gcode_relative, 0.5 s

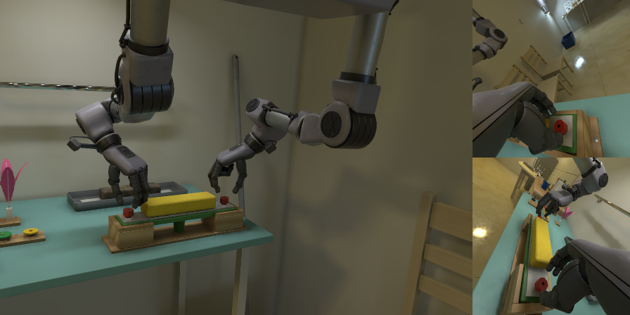R 414 -145 117, 9 4 -100, 45 89 7, 35, tips 15 22 124, 23 72 125, 5 72 125, -11 40 66, -27 38 60. L 417 138 111, -3 -8 -100, 83 56 -6, 35, tips 15 -22 124, 23 -72 126, 5 -72 125, -11 -40 66, -27 -38 59. Base. Camera -503 423 431, 82 -53 -20, -53 -85 7

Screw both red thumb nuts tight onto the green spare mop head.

T1 G91 G1 X-27.5 Y-23.4 Z32.1 A-0.1 B-7.5 C-2.1 S35.1
T2 G91 G1 X-4.1 Y2.5 Z14.6 A-1.0 B-0.2 C24.5 S35.5
